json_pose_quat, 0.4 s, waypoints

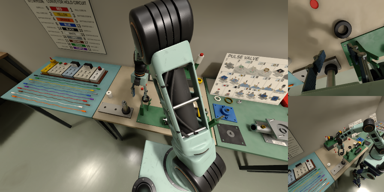R 399 276 85, -18 2 -98, -13 -99 0, 74. Base. Camera -8 151 657, 58 13 -80, 21 -98 0
{"arm": {"position": [0.399, 0.276, 0.085], "rotation": [0.004, -0.994, 0.066, 0.090], "gripper": 0.074}, "base": [0.000, 0.000, 0.000]}

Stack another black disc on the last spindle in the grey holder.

{"arm": {"position": [0.440, 0.232, 0.064], "rotation": [-0.003, -0.997, 0.001, 0.072]}}
